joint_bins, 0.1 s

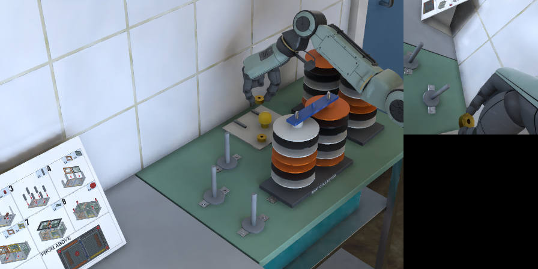R joints -8 19 91 24 -80 -54, 654 172 193, 16 -8 -98, 47 88 1, 11, tips 19 34 149, 21 76 150, 8 52 77, -13 50 69. Torso joints 794. Base. Camera -613 1113 1213, 70 -41 -59, -53 -85 -3

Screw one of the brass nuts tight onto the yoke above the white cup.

127 122 146 128 117 133 0 128 128 128 128 128 128 128 128 128 128 128 128 128 128 128 128
